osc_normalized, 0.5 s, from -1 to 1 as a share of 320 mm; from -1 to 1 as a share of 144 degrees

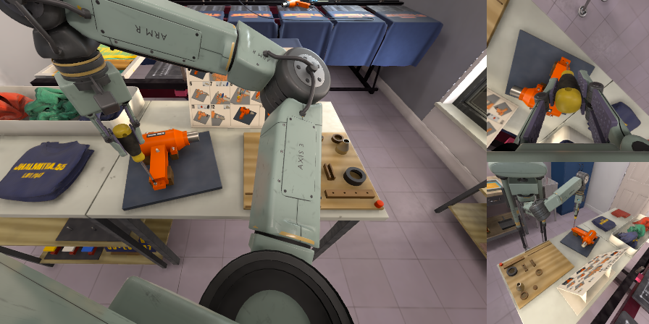R 428 366 248, -1 1 -100, -87 49 1, 31. Base. Head 20 50. Camera 228 26 535, 60 22 -77, 34 -94 0

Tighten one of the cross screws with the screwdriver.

[0.001, 0.000, -0.026, 0.000, 0.000, 0.028, 0.64, 0.000, 0.000, 0.000, 0.000, 0.000]
